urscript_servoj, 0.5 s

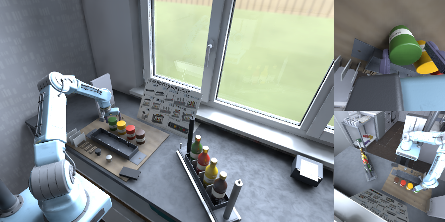R joints -53 62 -37 85 30 57 -60, 563 313 77, 0 0 -100, 71 -70 0, 69. Torso joints 588. Base. Camera -80 -539 886, 69 43 -58, 54 -84 1
servoj([-0.9290, 1.0826, -0.6458, 1.4798, 0.5175, 0.9898, -1.0486])
rq_move(9)
set_torso([0.588])
set_base([0.000, 0.000, 0.0000])

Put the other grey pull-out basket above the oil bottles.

servoj([-0.9460, 0.9706, -0.6521, 1.5610, 0.4526, 1.0092, -1.1127])
set_base([0.000, 0.000, 0.0002])
